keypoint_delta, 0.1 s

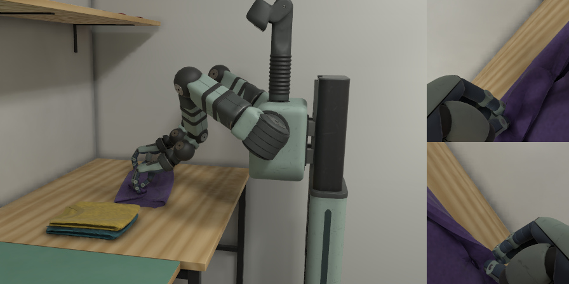R -293 472 1779, -40 92 0, -92 -40 -3, 0, tips 13 39 101, 14 51 105, 4 48 104, -10 43 102. L -238 466 1481, -32 95 0, 95 32 3, 0, tips 12 -43 101, 18 -49 107, 3 -44 105, -11 -39 102. Base. Camera 497, 0 20 98, 100 -2 0

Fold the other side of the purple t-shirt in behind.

R501499500t504520489i503482493m501492496r500500500 L501501501498500498498499498t504482490i498521491m501508496r500500500
